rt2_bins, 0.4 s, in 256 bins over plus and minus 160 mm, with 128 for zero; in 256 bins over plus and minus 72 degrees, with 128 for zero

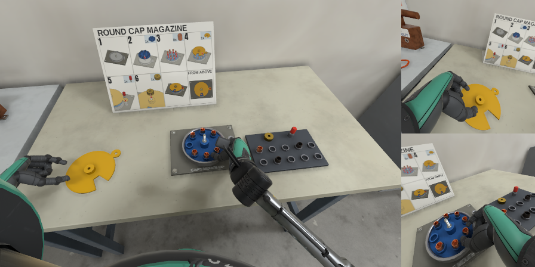R 426 46 43, 30 64 -71, 90 -43 0, 14, tips 15 27 124, 15 68 126, 7 44 70, -10 40 62, -22 40 56. L 247 457 64, 50 -51 -70, -71 -71 1, 27, tips 15 -18 125, 15 -76 126, 6 -43 74, -10 -40 66, -21 -39 60. Base. Head 13 49. Camera 93 18 533, 61 15 -77, 23 -97 -1

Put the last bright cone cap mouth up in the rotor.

0 131 103 156 120 132 118 218 128 128 128 128 128 128 128 128 130 128 128 129 128 128 129 128 128 128 128 128 128 184 128 128 128 128 128 128 128 128 128 128 128 128 128 128 128 128 128 128 128 128
